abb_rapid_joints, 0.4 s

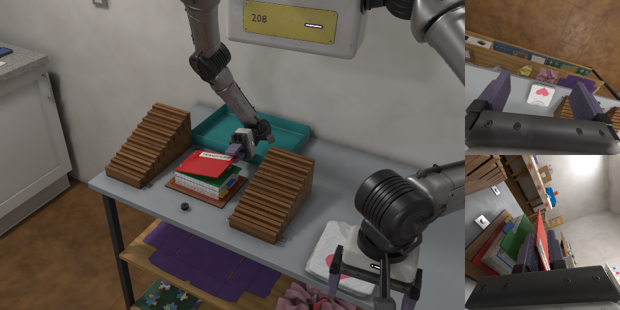R joints -32 16 -73 46 -110 -108 77, -79 -204 104, 99 -12 -3, 0 -24 97, 18. L joints 50 45 -56 95 63 -95 41, 536 289 387, 0 0 -100, 0 -100 0, 94. Torso joints 653. Base. Camera 1016 275 943, -75 -33 -57, -40 92 0
T_ROB_R: MoveAbsJ [-31.8,15.9,-73.2,45.7,-109.7,-107.8,77.0], vmax, fine, tool0;
T_ROB_R: g_MoveTo 18.3;
T_ROB_L: MoveAbsJ [50.5,44.8,-56.3,94.8,63.4,-95.3,40.5], vmax, fine, tool0;
T_ROB_L: g_MoveTo 94.0;
Set_torso [652.8];
Set_base [0.0,0.0,0.0];

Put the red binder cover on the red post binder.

T_ROB_R: MoveAbsJ [-32.2,15.4,-74.1,50.5,-111.0,-107.0,71.4], vmax, fine, tool0;
T_ROB_L: MoveAbsJ [50.4,44.6,-56.3,94.8,63.4,-95.3,40.7], vmax, fine, tool0;
Set_base [0.0,0.1,0.0];
